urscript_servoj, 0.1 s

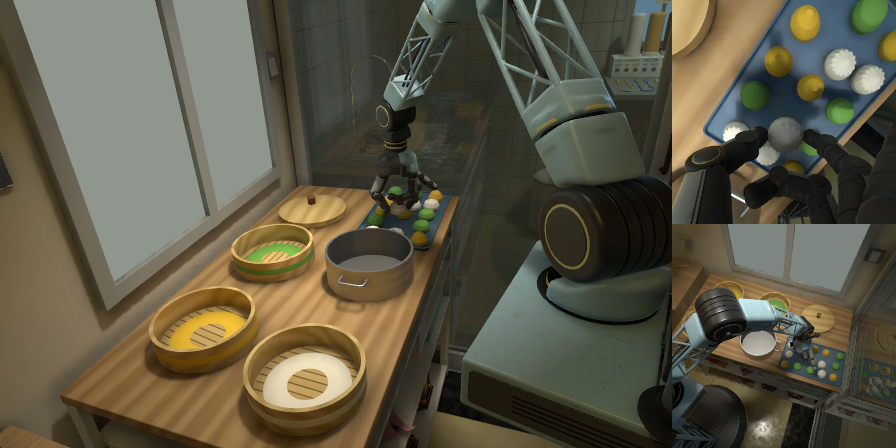R joints 41 38 8 103 -14 33 109, 624 -404 84, 6 -10 -99, -67 -74 3, 45, tips 0 -33 176, 30 129 153, 0 36 179, -30 -25 119. Torso joints 486. Camera 11 672 654, 55 -70 -45, -81 -58 -8
servoj([0.7142, 0.6704, 0.1456, 1.8015, -0.2447, 0.5814, 1.8939])
rq_move(179)
set_thumb([0.000, -0.033, 0.176])
set_index([0.030, 0.129, 0.153])
set_middle([0.000, 0.036, 0.179])
set_ring([-0.030, -0.025, 0.119])
set_torso([0.486])

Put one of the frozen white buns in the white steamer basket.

servoj([0.6951, 0.5796, 0.1722, 1.8694, -0.2449, 0.6080, 1.9132])
rq_move(204)
set_thumb([0.000, -0.028, 0.175])
set_middle([0.000, 0.030, 0.178])
